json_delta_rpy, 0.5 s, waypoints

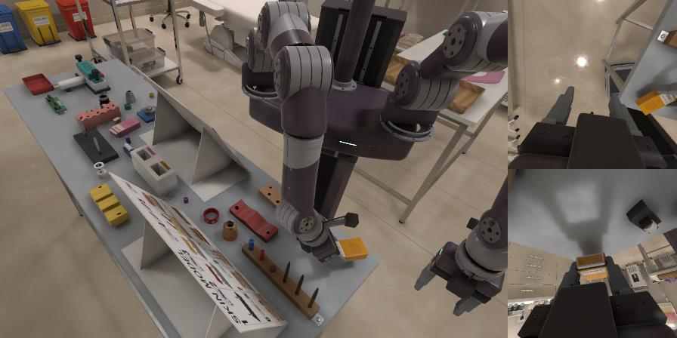R 319 125 941, -35 48 -80, -82 -57 2, 49. L 388 333 1024, 0 -1 -100, -29 -96 0, 66. Base. Camera 790 62 1611, -68 -24 -69, -39 92 6

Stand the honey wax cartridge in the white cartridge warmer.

{"right": {"position": {"x": 50.5, "y": -98.0, "z": 112.5}, "rotation": {"roll": -20.4, "pitch": -5.6, "yaw": -23.5}, "grip": 0.42}, "left": {"position": {"x": -0.3, "y": -0.3, "z": 0.3}, "rotation": {"roll": 0.1, "pitch": -0.1, "yaw": 0.0}}, "base": {"forward": -0.1, "left": 0.0, "turn_left": 0.0}}
